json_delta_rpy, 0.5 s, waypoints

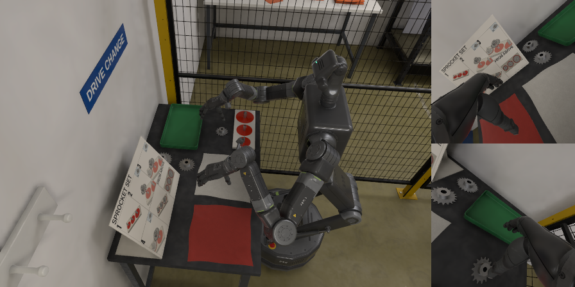R 506 -140 971, 0 0 -100, 100 0 0, 96, tips 15 -12 123, 21 106 124, 4 106 125, -13 107 122, -28 104 102. L 429 297 1030, 0 0 -100, -100 0 0, 96, tips 15 12 123, 21 -106 124, 4 -106 125, -13 -107 122, -28 -104 102. Base. Camera 332 1015 2073, 9 -66 -75, -99 -15 1

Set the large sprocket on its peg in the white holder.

{"right": {"position": {"x": 1.4, "y": 5.4, "z": 0.1}, "rotation": {"roll": -0.3, "pitch": 0.0, "yaw": 0.0}}, "left": {"position": {"x": 1.5, "y": 5.4, "z": -2.3}, "rotation": {"roll": -0.3, "pitch": 0.0, "yaw": 0.0}}, "base": {"forward": 13.3, "left": 99.3, "turn_left": 6.8}}
